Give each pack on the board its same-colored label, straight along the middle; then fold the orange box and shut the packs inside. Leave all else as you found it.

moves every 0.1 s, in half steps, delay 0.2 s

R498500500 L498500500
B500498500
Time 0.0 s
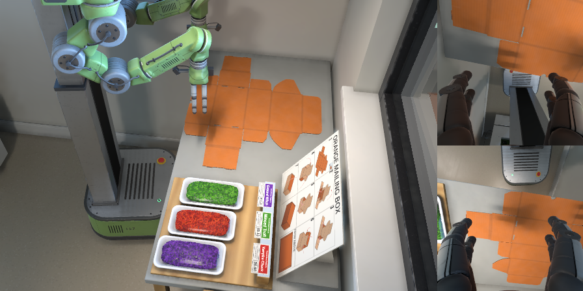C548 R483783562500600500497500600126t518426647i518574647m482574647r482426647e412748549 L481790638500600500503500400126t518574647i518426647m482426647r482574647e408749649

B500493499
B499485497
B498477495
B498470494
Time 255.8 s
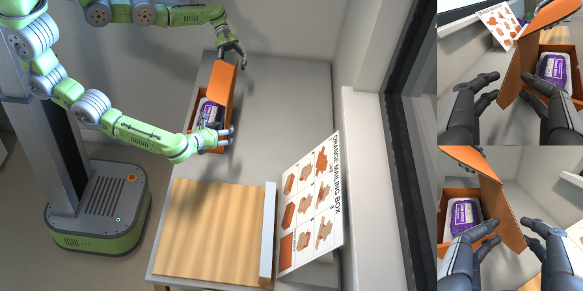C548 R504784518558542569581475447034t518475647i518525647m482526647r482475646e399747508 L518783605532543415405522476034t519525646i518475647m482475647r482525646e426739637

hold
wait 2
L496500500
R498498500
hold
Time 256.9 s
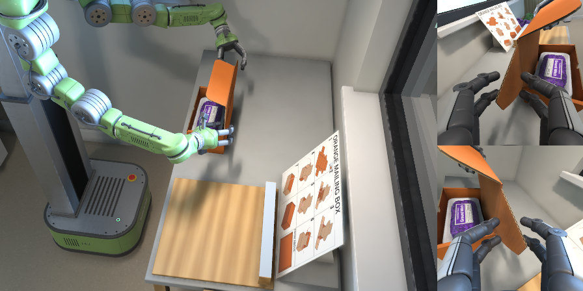C548 R505784519558542569581475447034t518475647i518525647m482526647r482475646e399747508 L519784605531542415405522476034t519525646i518475647m482475647r482525646e427739637

R511498489 L511496489 B492505500
R515498487 L515496487 B490506500
R517498484 L517498484 B488507500
R518498482 L520496482 B487508500
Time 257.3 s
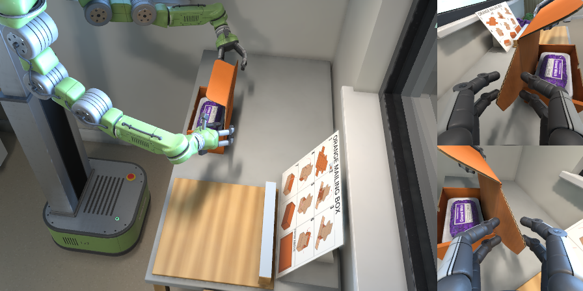C548 R505784518558542569581475447034t518475647i518525647m482526647r482475646e399746509 L519784605531542415405522476034t519525646i518475647m482475647r482525646e426739639

R522498480 L522498480 B487509499
R522498480 L522498480 B487509499
R522498480 L522498480 B486509500
R522498480 L522498480 B486508500
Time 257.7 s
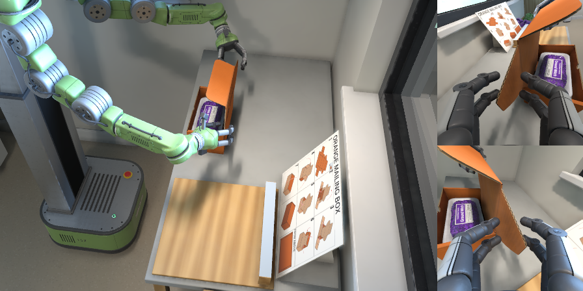C548 R505784518558542569581475447034t518475647i518525647m482526647r482475646e400743509 L519783605531542415405522476034t519525646i518475647m482475647r482525646e426737642

R520498480 L520496480 B487508500
R518498482 L516498482 B488507500
R516500482 L515498485 B489507500
R513498487 L513498487 B491506500
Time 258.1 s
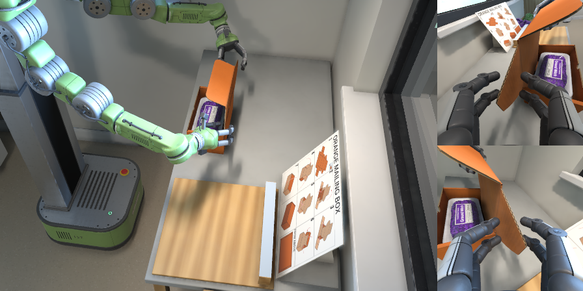C548 R505784518558542569581475447034t518475647i518525647m482526647r482475646e401741510 L519783605531542415405522476034t519525646i518475647m482475647r482525646e426736644

R509498489 L511498489 B493505500
R507498493 L507498493 B495503500
Re508492495 L502498496e506506497
hold
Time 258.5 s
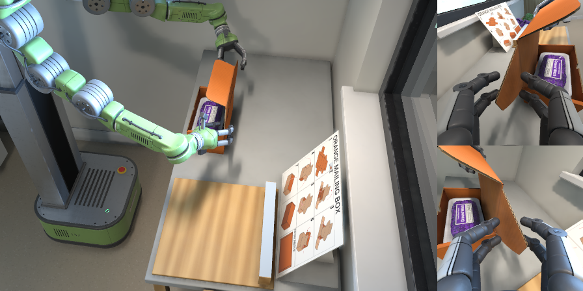C548 R504784519558542569581475447034t518475647i518525647m482526647r482475646e401738510 L518784606531542415405522476034t519525646i518475647m482475647r482525646e426734646

hold
hold
hold
hold
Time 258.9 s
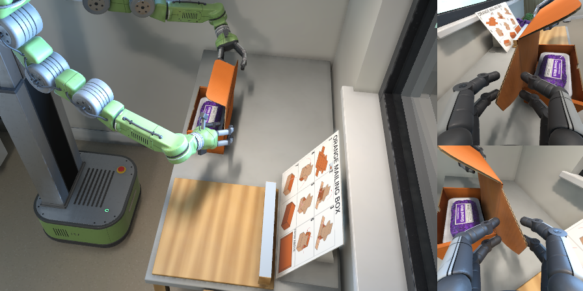C548 R505784518559542569581475447034t518475647i518525647m482526647r482475646e401738510 L518783605531543415405522476034t519525646i518475647m482475647r482525646e425735646

Rt500506500i500495500m500495500r500505500 Lt500496500i500505500m500506500r500496500
Le504504500
R498496498t500506500i500495500m500495500r500505500 L498498500500500498500t500496500i500505500r500496500
R498496498500498500500t500506500i500495500m500495500r500505500 Lt500496500i500505500m500506500r500496500
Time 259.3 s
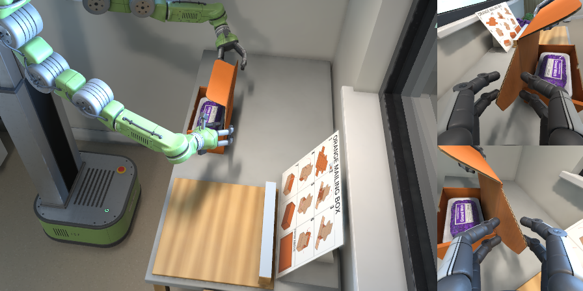C548 R504784518559542569581475447029t518478647i518523647m482523647r482477646e401738510 L518783605531542415405522476030t519523646i518477647m482477647r482524646e425735646

Rt500506500i500495500m500495500r500505500 Lt500496500i500505500m500506500r500496500e506506501
R496498500t500506500i500495500m500495500r500505500 Lt500496500i500505500m500506500r500496500
R496498500500500498500t500506500i500495500m500495500r500505500 L498498500500502498500t500496500i500505500m500506499r500496500
Rt500506500i500495500m500495500r500505500 Lt500496500i500505500m500506499r500496500
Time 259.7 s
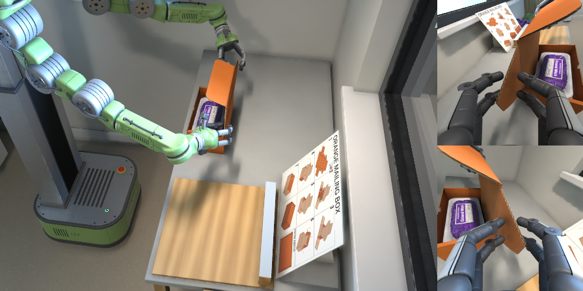C548 R505784518558542570581475448016t518486647i518517647m482518647r482483647e402738510 L519783605532542415406522476019t519518646i518483647m482484647r482519646e425736646

R496498500t500506500i500495500m500495500r500505500 Lt500496500i500505500m500505500r500496500
Rt500506499i500495500m500495500r500505500 Lt500496500i500505500m500504500r500496500
Rt500501499i500499500m500498500r500505500 Lt500496500i500505500m500504500r500496500
Rm500500499r500505500 Lt500496500i500505500m500505500r500495500
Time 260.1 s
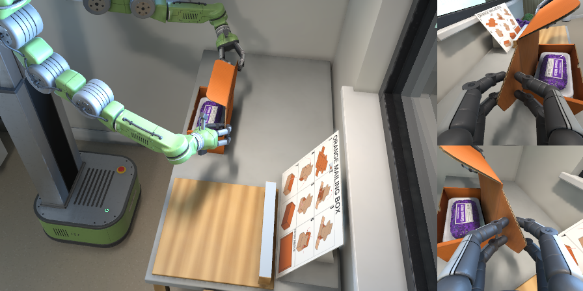C548 R504784518558542570581474448005t518492648i518512647m482513647r482489647e401738510 L519783605531542415406523477009t519513646i518488647m482490646r482514646e425736646

Rt500502499i500498499m500498499r500503500 Lt500496500i500505500r500495500
Rt500508497i500489496m500489496r500508496 Lt500498499i500504498m500504498r500497498
Rt500514494i500480491m500481491r500516491 Lt500493496i500513493m500512493r500488494
R498496502t500517491i500475487m500476488r500521487 Lt500487493i500520489m500520489r500481490
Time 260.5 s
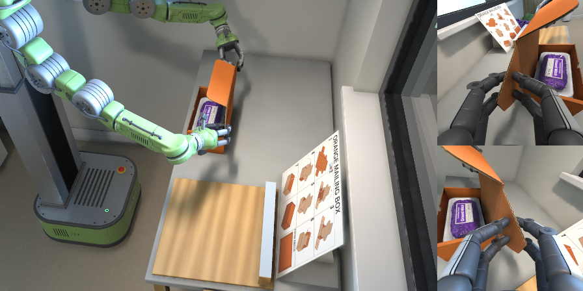C548 R504784518558542570581474448003t518493647i518512647m482511647r482493647e401738510 L519783606531542415406523477002t519510647i518492647m482493647r482511647e425736646

Rt500516492r500522488 Lt500485493i500522488m500521488r500478489
Ri500477488
Rm500480490 Li500520489
R496496500
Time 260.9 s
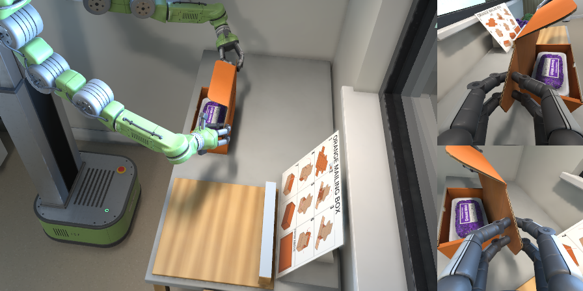C548 R505784518558542570581474448000t518495646i518510646m482508645r482493646e401738510 L519784605531542415405523477000t519508645i518494646m482495646r482510645e425736646

R488498503504506502500 L490498499498492502500
R477498508513518507500 L476500498491480509500e453540490
R465498515519526510500 L463500495485472513500
R461498518523530510500 L457498494481470516500
R464500521523530510500 L459500490481470516500
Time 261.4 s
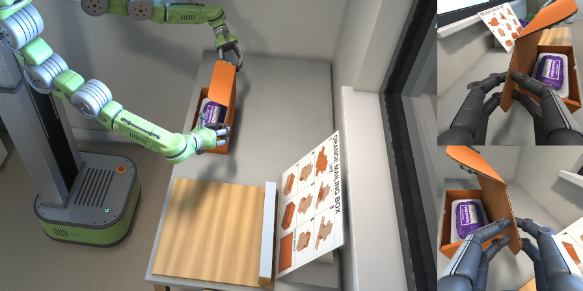C548 R502784519562541567578480440000t518495646i518509646m482508645r482494646e394741514 L517784605536540416407518468000t519508646i518494646m482495645r482509645e416742645

R468500523525532508500 L462500485481468514500i500518490r500481491
R471500529525532506500t500517491i500481490m500481491r500519490 L466502479479468512500
R473502535524532502500 L465502473479468508500t500485492m500519491
R478500540524532500500 L465500467478468506500
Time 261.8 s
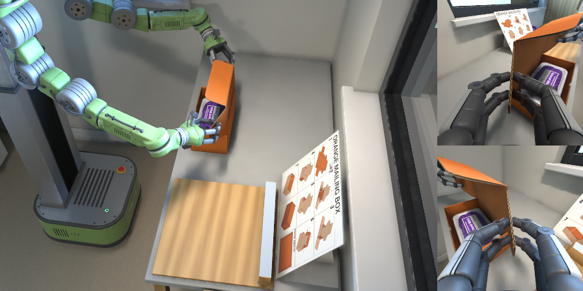C548 R496783523573536558563495423000t518494647i518507646m482508645r482495645e380747522 L509784604551536421415504447000t519509646i518496645m482496645r482509645e400750641

R480500544524534498500 L467500465478466504500
R484500548522534496500 L470500461476466504500t500484491i500516492m500517492r500480490
R489504551522534494500i500483491m500483493r500520488 L476504456476468502500
R488510543520526494500 L474510462480476500500
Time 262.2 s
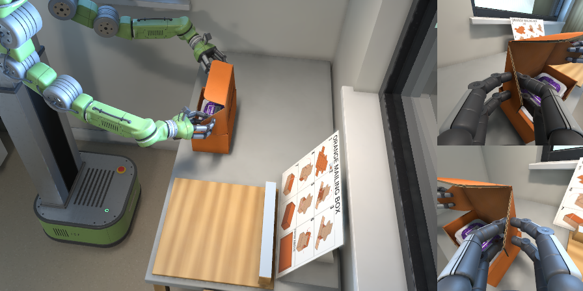C548 R492784530585529544543509410000t518493647i518506645m482507644r482494646e366750531 L503784598566529431430492429000t519510647i518497644m482496644r482510646e384754636

R479520532516512495500 L470522477484490499500i500515492m500517492r500479488
R472530521514498497500 L467532491486504501500
R469538515512488497500 L468538497488512501500
R473542511508484497500 L470542499492516501500i500515493m500520491r500480489
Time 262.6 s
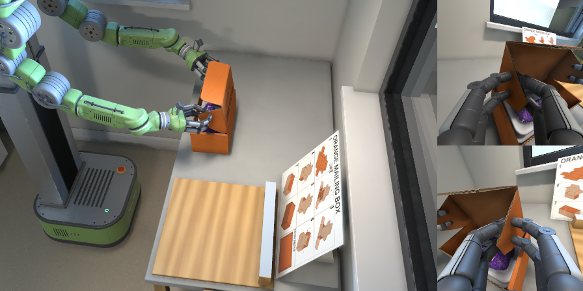C548 R489786536592523531528517406000t518493648i518509645m482509645r482493647e358753535 L499786594576522440442483420000t518511647i518495645m482494645r482509647e375757635

R475552508504480498500t501519489i500481492m500478490 L474552500496518498500
R480546506502482498500 L480548500498518500500m500524488r500482490
R491534507m500475488 L488536497
hold
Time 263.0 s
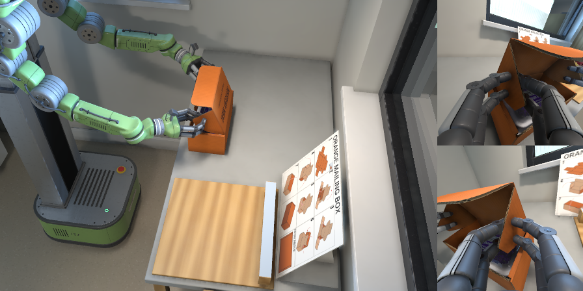C548 R483792536591518538535518408001t518493647i518510645m482512647r482495646e358757535 L494792595573517434436482425001t518511646i518494645m482490648r482508646e375760636

hold
hold
Rt500510496i500490497m500487495r500510495 Li500516494m500526486r500483490
R501512510t499500500i500499500m500499500r500500499
